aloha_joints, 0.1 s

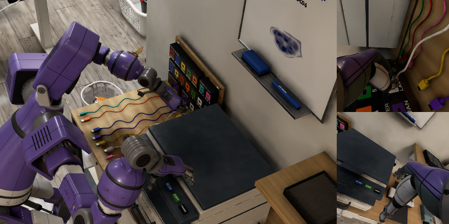R joints 61 87 31 99 -89 115 -172, 341 -481 459, 0 0 -100, 100 0 0, 96, tips 15 -12 123, 21 106 124, 4 106 125, -13 107 122. L joints 105 42 -93 83 75 -20 -54, 677 119 89, 70 7 -71, -10 100 0, 3, tips 15 -34 124, 17 -58 125, 6 -45 63, -10 -43 55. Torso joints 364. Base. Camera -61 -1308 1675, 30 64 -71, 92 -38 4
[1.832, 0.730, -1.618, 1.453, 1.316, -0.348, -0.941, 0.03, 0.015, -0.034, 0.124, 0.017, -0.058, 0.125, 0.006, -0.045, 0.063, -0.010, -0.043, 0.055, 1.073, 1.523, 0.542, 1.726, -1.551, 2.001, -2.998, 1.00, 0.015, -0.012, 0.123, 0.021, 0.106, 0.124, 0.004, 0.106, 0.125, -0.013, 0.107, 0.122, 0.364, 0.000, 0.000, 0.000]

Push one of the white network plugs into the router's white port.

[1.831, 0.723, -1.620, 1.433, 1.347, -0.341, -0.974, 0.00, 0.020, -0.063, 0.112, 0.021, -0.031, 0.112, 0.006, -0.045, 0.063, -0.010, -0.044, 0.055, 1.073, 1.523, 0.542, 1.725, -1.551, 2.001, -2.998, 1.00, 0.015, -0.012, 0.123, 0.021, 0.106, 0.124, 0.004, 0.106, 0.125, -0.013, 0.107, 0.122, 0.364, 0.000, 0.000, 0.000]
